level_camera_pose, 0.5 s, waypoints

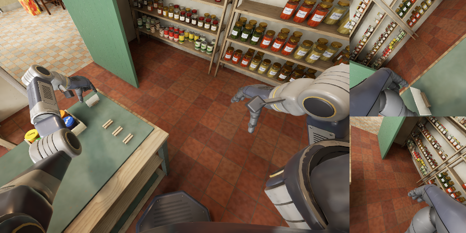R 215 379 269, 0 100 0, -18 0 98, 96, tips 15 -12 123, 21 106 124, 4 106 125, -13 107 122, -28 104 102. L -443 564 515, -14 99 10, -57 0 -82, 49, tips 15 -2 127, 15 -87 128, 6 -45 63, -10 -43 56, -22 -42 51. Base. Camera 1428, 0 83 56, 100 0 0
R554595317500600500482500598096t500500500i500500500m500500500r500500500l500500500 L389641379486599510443500418049t500500500i500500500m500500500r500500500l500500500 B500500500

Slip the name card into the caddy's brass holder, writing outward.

L389645379486598510443500418053t500503499i500495499m500501502r500501501l501501500
